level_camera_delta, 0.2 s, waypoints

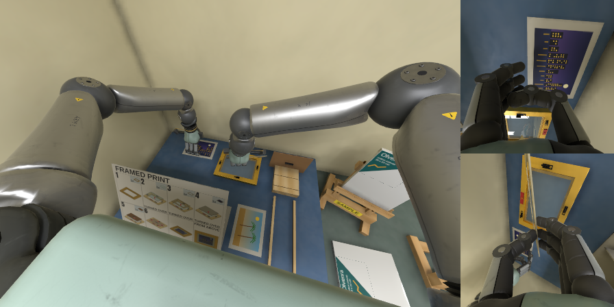R 33 542 400, 0 90 43, 2 43 -90, 0, tips 0 -8 144, 23 5 146, 0 6 146, -23 6 147. L -184 653 541, 0 100 2, 24 -2 97, 0, tips 0 -26 101, 23 -29 147, 0 -29 146, -23 -29 146. Base. Head 15 52. Camera 707, 0 79 61, 100 0 0

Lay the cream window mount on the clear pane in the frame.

R501500500499500500500t500523486i500486493m500487494r500486493 L501499499500500500500t500500503i500500500m500500500r500500500 B500500500 E500500
